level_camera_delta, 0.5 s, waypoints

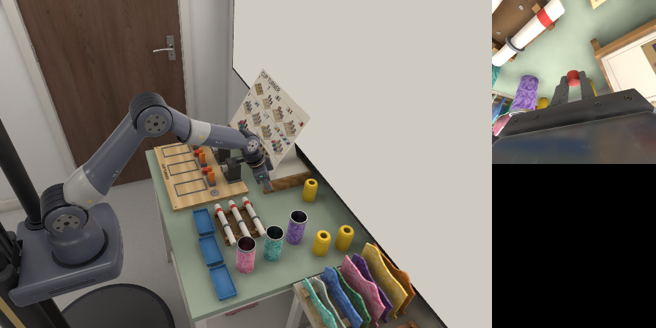R 123 868 910, 41 91 5, -12 -1 99, 23. Base. Camera 977, 3 65 76, 100 -5 0

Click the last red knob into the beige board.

R349491506500500501477 B500500500
